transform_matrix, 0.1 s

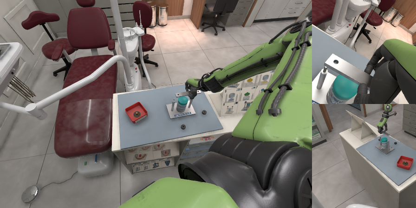R 444 -449 180, 4 9 -99, 95 -31 1, 10, tips 18 29 107, 18 64 108, 6 45 63, -11 42 56. Base. Camera 113 -38 770, 50 -30 -81, -52 -86 0
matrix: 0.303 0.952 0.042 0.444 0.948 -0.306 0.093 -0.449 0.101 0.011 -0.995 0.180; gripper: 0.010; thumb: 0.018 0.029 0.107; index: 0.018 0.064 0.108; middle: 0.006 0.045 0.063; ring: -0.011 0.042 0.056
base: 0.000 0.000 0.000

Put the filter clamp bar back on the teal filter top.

matrix: 0.300 0.953 0.044 0.457 0.948 -0.303 0.094 -0.436 0.102 0.014 -0.995 0.190; gripper: 0.000; thumb: 0.017 0.033 0.104; index: 0.019 0.058 0.105; middle: 0.006 0.045 0.062
